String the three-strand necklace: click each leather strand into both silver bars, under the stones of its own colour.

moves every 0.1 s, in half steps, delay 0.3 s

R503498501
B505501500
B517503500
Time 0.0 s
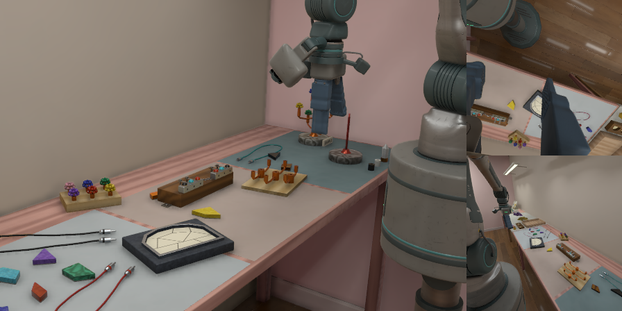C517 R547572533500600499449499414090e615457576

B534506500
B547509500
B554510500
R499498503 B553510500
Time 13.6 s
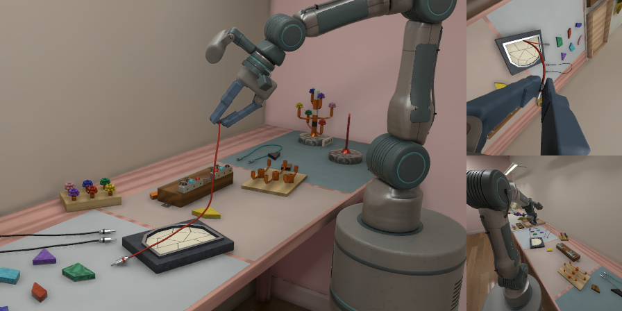C517 R495573569440579487422438489008e623505605

R569436582522490506500
R568442585525492503500
R566452592528492500500
R565464599531494496500
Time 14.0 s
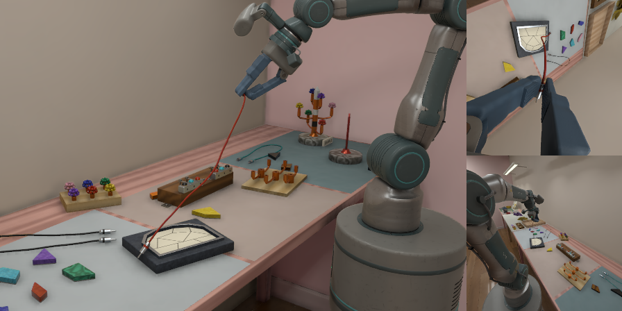C517 R509559584436576492427436475008e643510608

R558486608532494494500
R548508612532494489500
R532538608533494485500
R518562600529494482500
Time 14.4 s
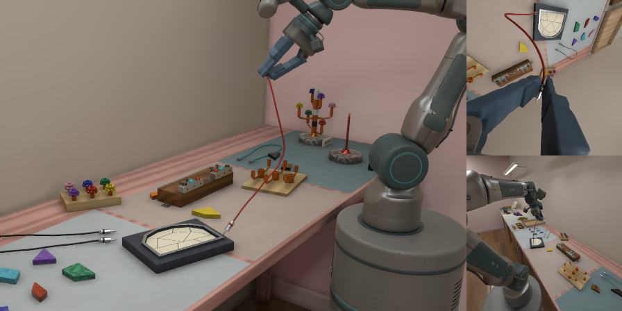C517 R522552604437577503429443459008e656515602

R502584587524492480500
R491596576520490479500
R482606563515490477500
R476608553512488476500
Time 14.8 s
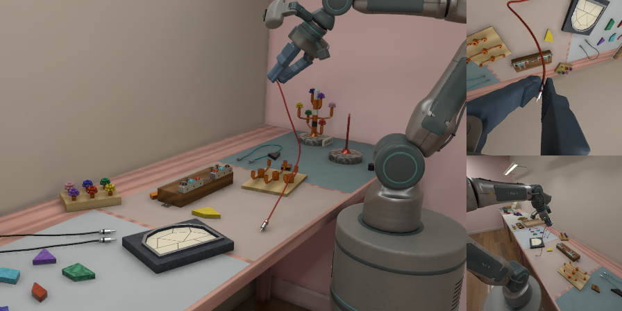C517 R527563623444582515426460445008e654515590

R470610544507486474500
R468612538504486473500
R466612533502486471500
R465612527499484470500
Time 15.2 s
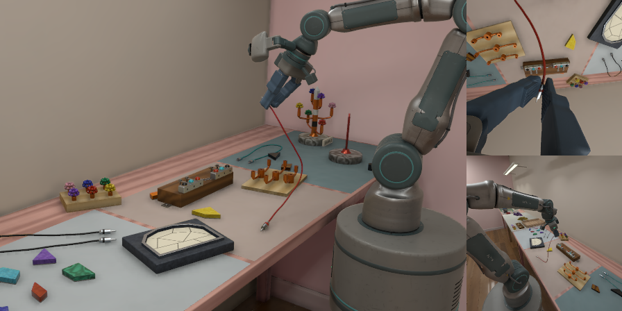C517 R523585634457589517427477436008e637508592

R466610522497484471500
R464610518496484469500
R465608514496482467500
R463606510494482468500
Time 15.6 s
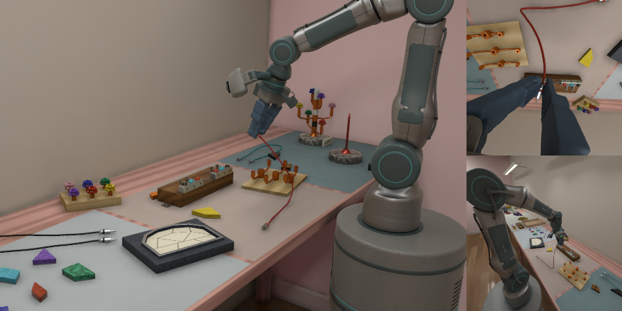C517 R515608640475596513431491428008e611504601

R468592506493486471500
R475576503493490477500
R485552500496492484500
R491534499497496493500
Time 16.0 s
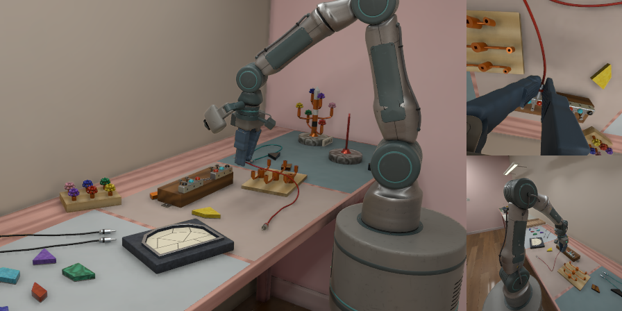C517 R508630643496600506439503421008e582509612

R495520498499498498500
R497514499
hold
hold
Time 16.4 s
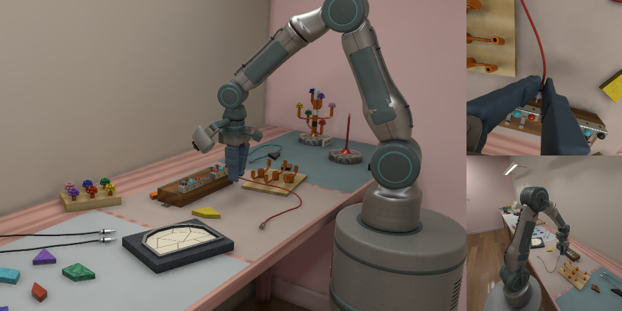C517 R505639643504600504442505419008e571513616

hold
hold
hold
hold
R503498503500498500500
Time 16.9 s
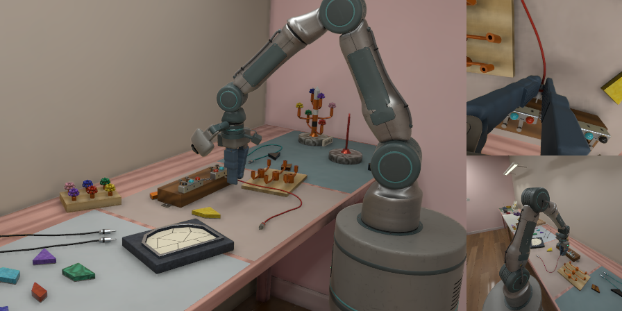C517 R504640643503600504442505419008e571514616

R501500508500496500500
R491500514
R479498517
R480496514
R488498509
R493498505
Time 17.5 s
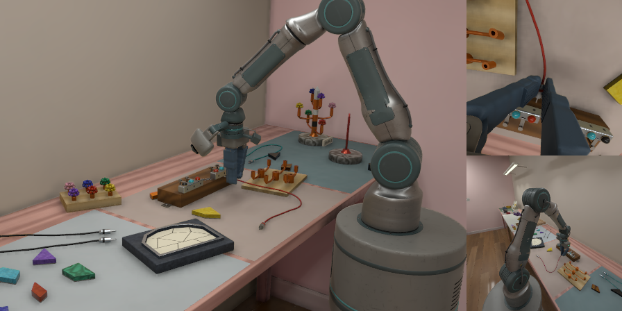C517 R502640646503600504444505418008e569515617

R493498505
R494496507
R494496507
R492496507
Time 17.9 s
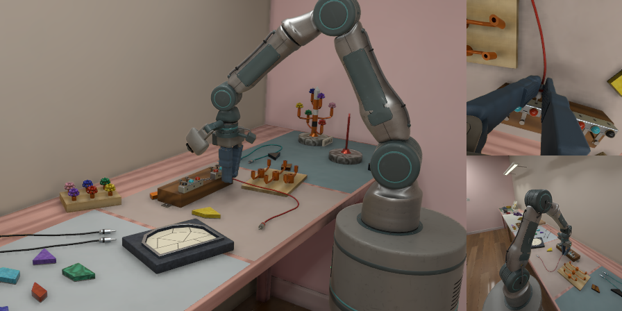C517 R500640647503600504444505418008e567516618

R492496507
hold
hold
hold
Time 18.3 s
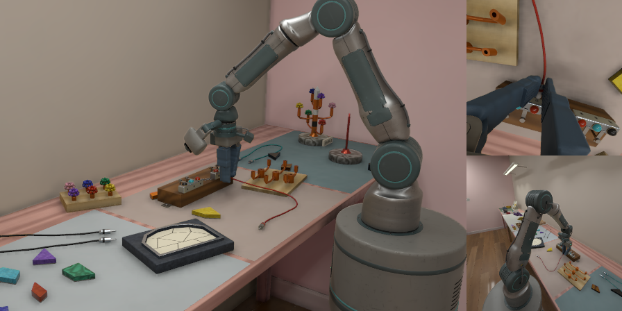C517 R499640648504600504444505417008e566516619

hold
R501496502501500502504
R506498498
R516504492501502502500
R525510486501504502500
R519508488
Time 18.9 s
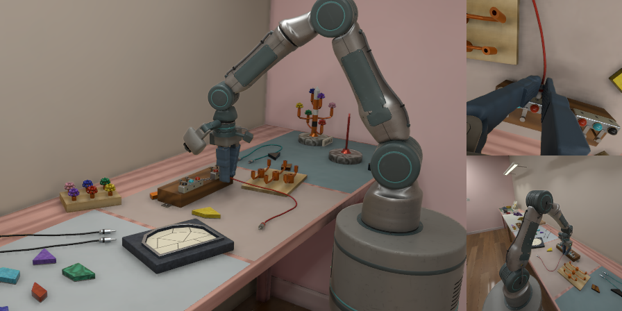C517 R499640648504600504444505417009e566516619

R509502494
hold
R502498499500500500488
hold
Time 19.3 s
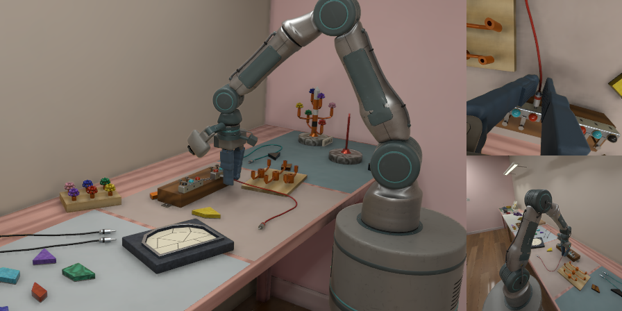C517 R502642646503600504442505418012e568515618

hold
hold
hold
hold
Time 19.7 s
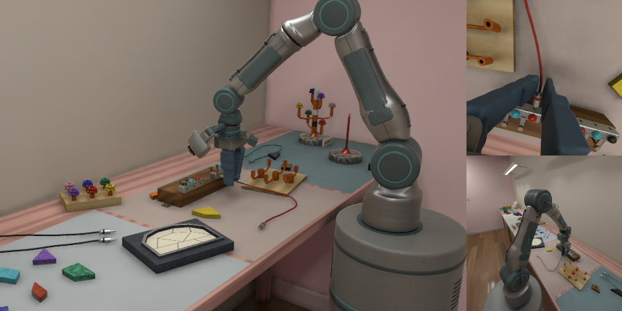C517 R502642646503600504442505418010e568515618

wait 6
R498500501499500498500
R493500505499502496500
R488500509
R482498514
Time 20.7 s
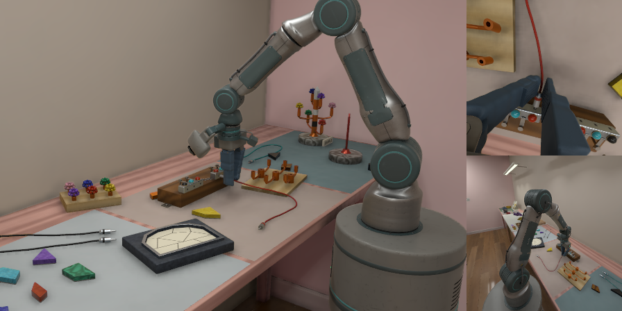C517 R502642646503600504442505418009e567516618

R478498515
R473498519
R471498520
hold
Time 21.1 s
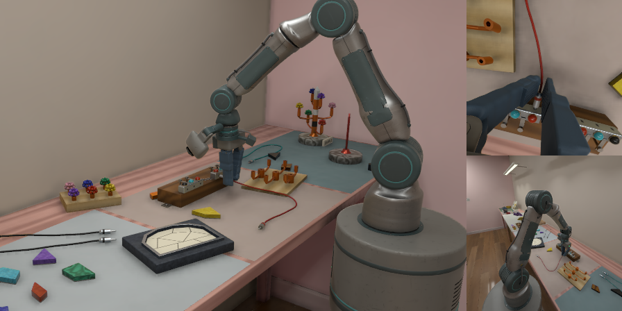C517 R502642646506600503442506419009e565517619

hold
R487496510
R500496500
R502496499
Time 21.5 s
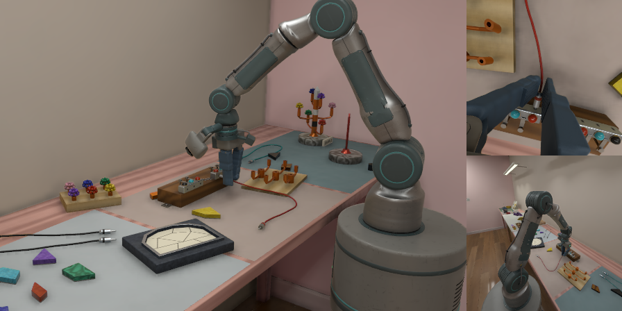C517 R501642646507600502441506419009e564518619

R502496499
hold
hold
R502494499497500497500
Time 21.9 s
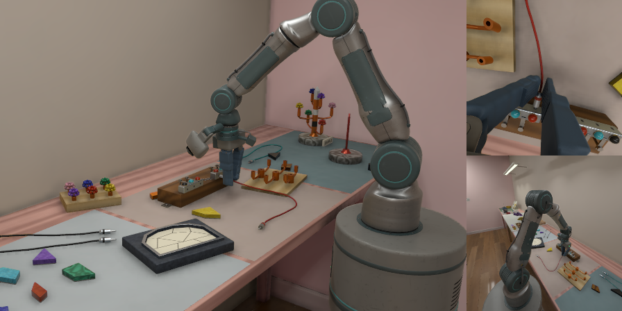C517 R501642646505600503442506419009e566516618

R504494499493500492500
hold
hold
R502496499500500500500
hold
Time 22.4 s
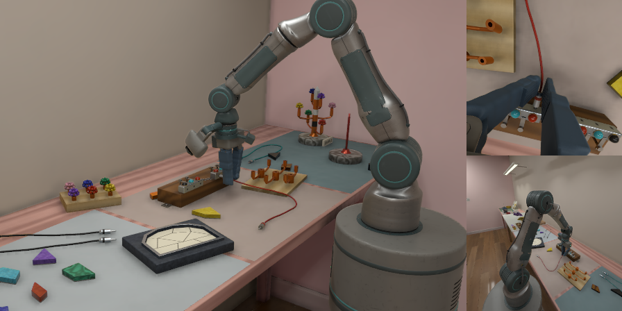C517 R502642646509600500442505419009e565517619

hold
hold
hold
R502496499499500498500
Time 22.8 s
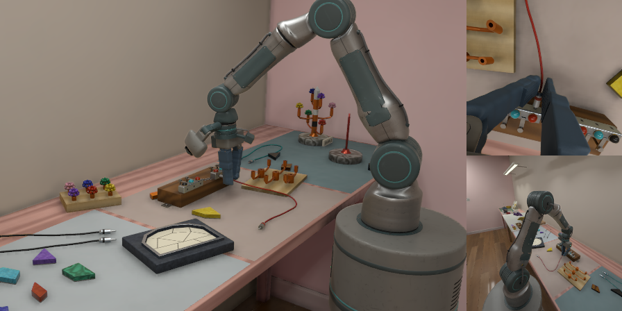C517 R502641646509600500442505419009e565517619

R502496499499502496500
R498496501
R495498504499500498500
R490498508
R487498510
R482498514
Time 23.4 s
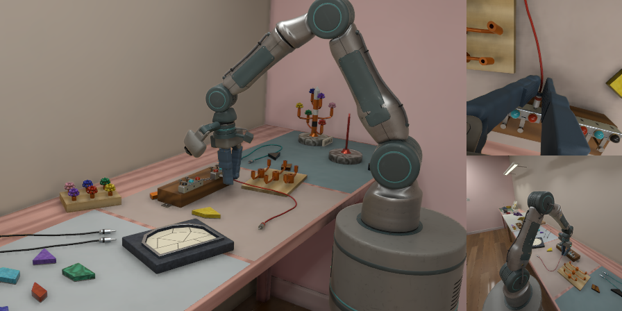C517 R502641646511599499441505419009e564518620

R480498514
hold
R482498514
hold
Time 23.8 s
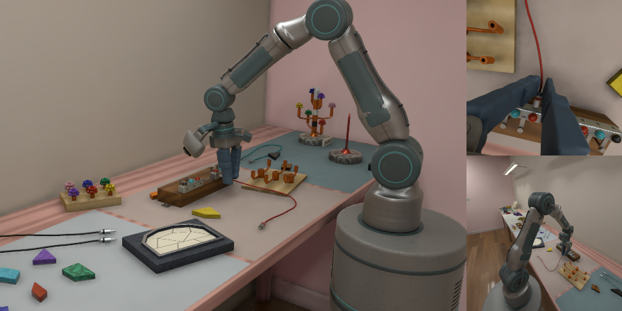C517 R501641646513599498441506419009e562519621

hold
hold
hold
hold
R495498504
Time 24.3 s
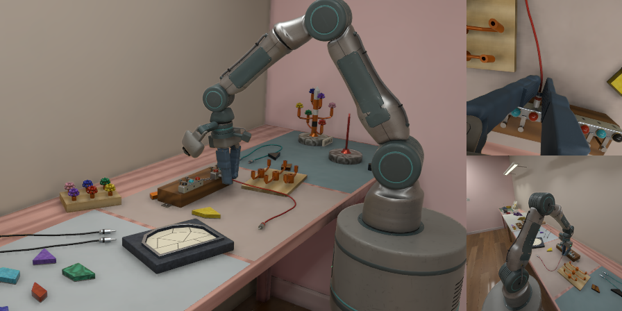C517 R501641647513599498441506419009e562519621

R504498499
R505498496
hold
hold
R499498503
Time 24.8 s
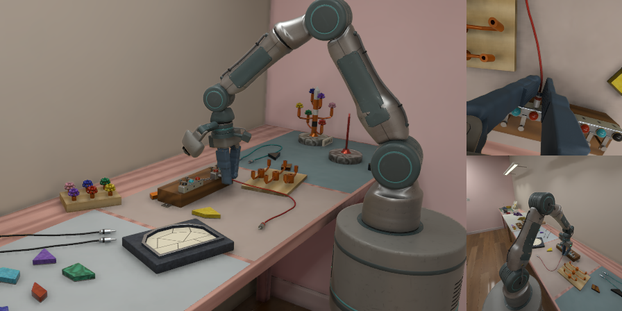C517 R501641647511599499441506419009e563518620

R491498506
R487498510
R482498514
R480498514
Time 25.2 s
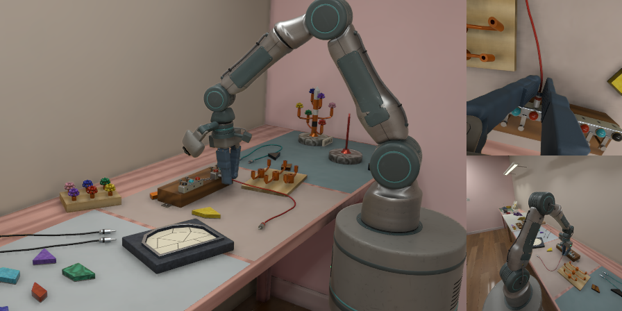C517 R501641647512599499441506419009e563519620

hold
hold
R493498505
R502498499
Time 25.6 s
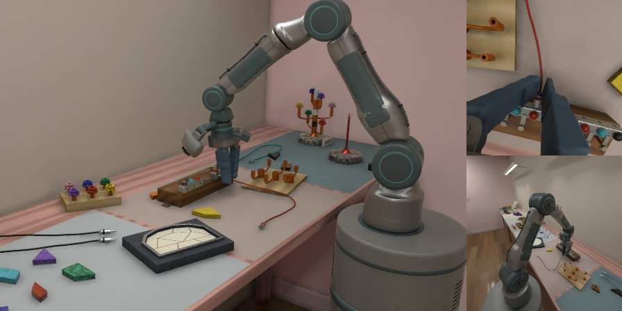C517 R500641647513599498441506419009e561520621

R503498497
hold
R504498499
hold
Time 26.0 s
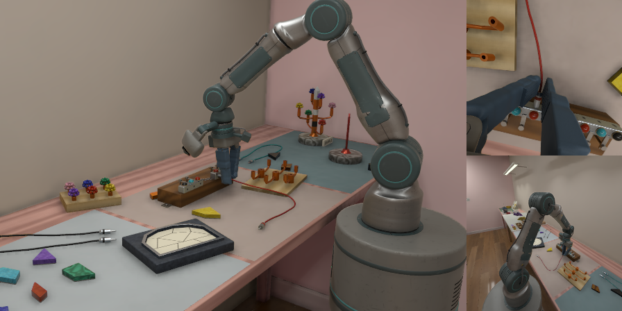C517 R500641647511599499441506419009e563518620

hold
hold
R501498497500500500510
R501498497500500500504
hold
